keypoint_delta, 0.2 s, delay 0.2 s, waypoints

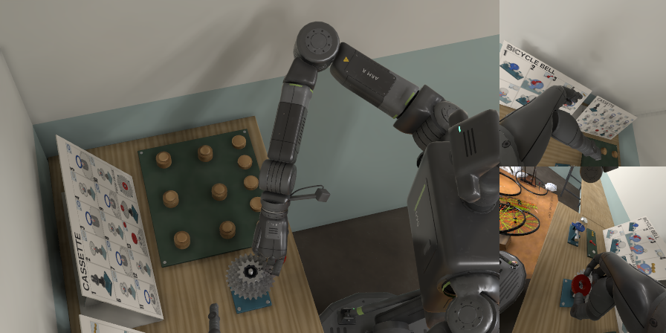R 84 1550 703, 0 100 2, -11 2 -99, 23, tips 18 20 108, 17 71 108, 6 45 63, -10 43 56, -22 42 51. L -93 1289 443, -35 34 87, 79 -39 47, 96, tips 15 12 123, 21 -106 124, 4 -106 125, -13 -107 122, -28 -104 102. Base. Camera 1703, 1 85 52, 100 -1 0

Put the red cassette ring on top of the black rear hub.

R485499495493500485507499515t500506498i501494498m500500500r500500500l501500501 L501500500499499501499499501 B500500500
